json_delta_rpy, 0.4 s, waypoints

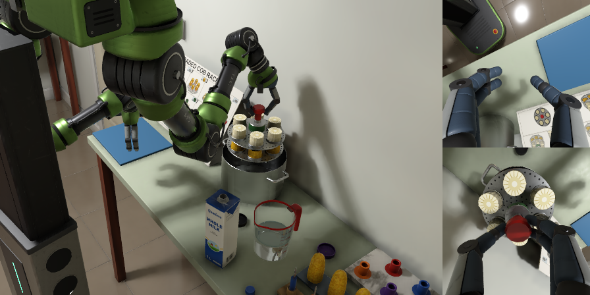R 627 -84 1160, -1 0 -100, -63 78 0, 27, tips 0 -22 145, 12 22 146, -12 21 146. L 364 241 1004, 0 0 -100, 64 77 0, 48, tips 0 33 145, 12 -32 146, -12 -32 147. Base. Camera -398 -859 1902, 61 55 -57, 69 -72 3

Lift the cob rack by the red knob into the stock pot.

{"right": {"position": {"x": -1.1, "y": -0.9, "z": 5.9}, "rotation": {"roll": 0.1, "pitch": 0.0, "yaw": 0.0}, "grip": 0.09, "thumb": {"thumb_x": 0.0, "thumb_y": 21.8, "thumb_z": -9.0}, "index": {"index_x": 0.0, "index_y": -18.0, "index_z": -6.2}, "middle": {"middle_x": 0.0, "middle_y": -18.3, "middle_z": -6.8}}, "left": {"position": {"x": -0.6, "y": -0.1, "z": 0.3}, "rotation": {"roll": 0.1, "pitch": 0.0, "yaw": -0.1}, "thumb": {"thumb_x": 0.0, "thumb_y": 0.2, "thumb_z": 0.0}, "index": {"index_x": 0.0, "index_y": 0.5, "index_z": 0.0}, "middle": {"middle_x": 0.0, "middle_y": 0.2, "middle_z": 0.0}}, "base": {"forward": 0.0, "left": 0.1, "turn_left": 0.0}}
